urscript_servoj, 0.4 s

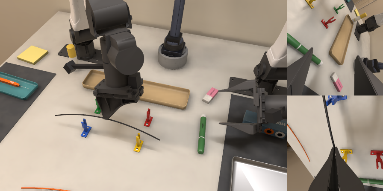R joints 43 11 102 48 95 -49, 364 -83 90, 29 16 -94, -95 0 -30, 3. L joints -17 7 139 74 29 91, 268 187 108, -4 -93 -37, -72 -23 66, 75. Camera 742 140 604, -66 -22 -72, -31 95 -1
servoj([0.7474, 0.1909, 1.7760, 0.8443, 1.6539, -0.8606]) # right
rq_move(246) # right
servoj([-0.3031, 0.1286, 2.4219, 1.2916, 0.5048, 1.5908]) # left
rq_move(0) # left

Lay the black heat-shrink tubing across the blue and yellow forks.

servoj([0.7550, 0.2208, 1.8062, 0.7811, 1.6586, -0.8451]) # right
rq_move(248) # right
